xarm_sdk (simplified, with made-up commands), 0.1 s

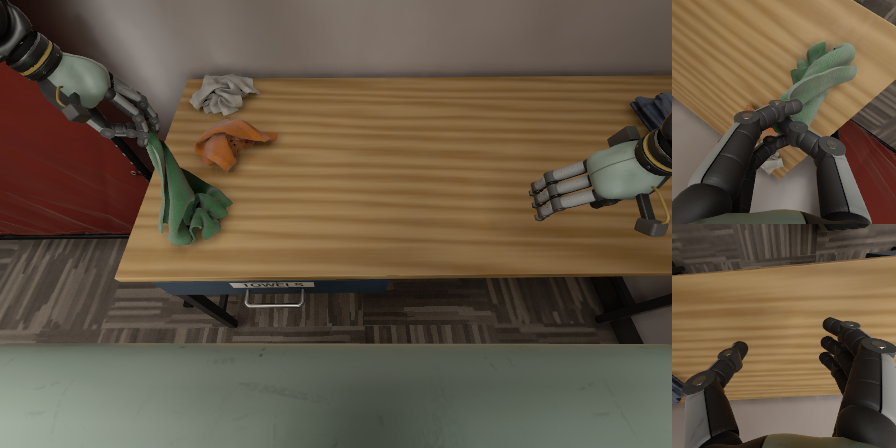R 407 -402 1000, 19 1 -98, -2 100 1, 86, tips 0 -53 145, 23 51 146, 0 51 147, -23 51 147. L 537 352 1040, 14 -34 -93, -40 84 -37, 0, tips 0 2 142, 23 10 142, 0 -16 148, -23 4 142. Base. Head 0 60. Camera 120 0 1428, 49 0 -87, 0 -100 0
right.set_servo_cartesian([407.0, -402.4, 1000.4, 179.7, 10.9, -179.1])
right.set_gripper_position(579)
right.move_thumb(0.0, -52.6, 145.1)
right.move_index(23.0, 51.4, 146.3)
right.move_middle(0.0, 51.1, 146.6)
right.move_ring(-23.0, 50.9, 146.7)
left.set_servo_cartesian([536.8, 351.7, 1040.1, -158.5, -1.1, -154.6])
left.set_gripper_position(1)
left.move_thumb(0.0, 1.6, 142.0)
left.move_index(23.0, 10.0, 141.7)
left.move_middle(0.0, -16.2, 148.2)
left.move_ring(-23.0, 4.3, 142.1)
base.move(0.0, 0.0, 0.0)
head.move(0.1, 60.3)

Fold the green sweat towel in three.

right.set_servo_cartesian([406.9, -402.3, 1000.4, 179.7, 10.9, -179.1])
right.set_gripper_position(576)
right.move_thumb(0.0, -52.7, 145.2)
right.move_index(23.0, 51.6, 146.0)
right.move_middle(0.0, 51.2, 146.2)
right.move_ring(-23.0, 50.8, 146.8)
left.set_servo_cartesian([534.0, 336.2, 1055.5, -156.2, -4.1, -148.3])
left.set_gripper_position(0)
left.move_thumb(0.0, -11.9, 133.6)
left.move_index(23.0, 10.5, 141.2)
left.move_middle(0.0, 1.8, 141.4)
left.move_ring(-23.0, 4.7, 141.7)
base.move(0.0, -0.1, 0.0)
